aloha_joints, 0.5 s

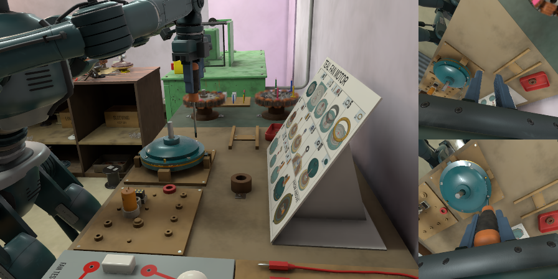R joints 101 -6 -84 68 -81 99 -88, 443 106 198, -1 0 -100, 29 96 -1, 29. L joints 93 74 -77 110 107 -90 -21, 416 300 194, 10 -30 -95, 87 49 -6, 24. Torso joints 335. Base. Camera 616 -746 386, -15 92 -36, 99 14 -5
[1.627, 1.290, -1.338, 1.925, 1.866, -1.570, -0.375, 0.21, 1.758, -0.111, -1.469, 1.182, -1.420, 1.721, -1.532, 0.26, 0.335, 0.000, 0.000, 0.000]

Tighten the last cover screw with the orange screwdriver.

[1.488, 1.344, -1.297, 1.961, 2.057, -1.240, -0.586, 0.21, 1.759, -0.114, -1.442, 1.172, -1.431, 1.749, -2.054, 0.00, 0.335, 0.000, 0.000, 0.000]
